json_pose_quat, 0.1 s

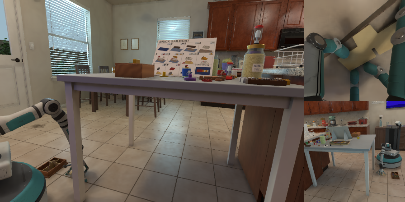R 548 124 4, 0 0 -100, 90 44 -1, 36, tips 0 -27 132, 103 -33 138, 15 21 132, -15 21 132, -103 -33 138. Base. Camera 200 -1086 888, 67 71 -21, 73 -68 3
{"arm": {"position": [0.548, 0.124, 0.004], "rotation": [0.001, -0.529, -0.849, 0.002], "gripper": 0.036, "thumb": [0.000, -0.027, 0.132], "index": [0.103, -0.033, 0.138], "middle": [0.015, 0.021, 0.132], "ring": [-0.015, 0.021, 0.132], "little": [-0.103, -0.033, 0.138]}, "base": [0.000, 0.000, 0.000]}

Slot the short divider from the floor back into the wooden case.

{"arm": {"position": [0.548, 0.124, 0.013], "rotation": [0.001, -0.528, -0.849, 0.001], "gripper": 0.021, "thumb": [0.000, -0.024, 0.130], "index": [0.101, -0.033, 0.139], "middle": [0.014, 0.018, 0.132], "ring": [-0.014, 0.018, 0.131], "little": [-0.102, -0.033, 0.139]}}
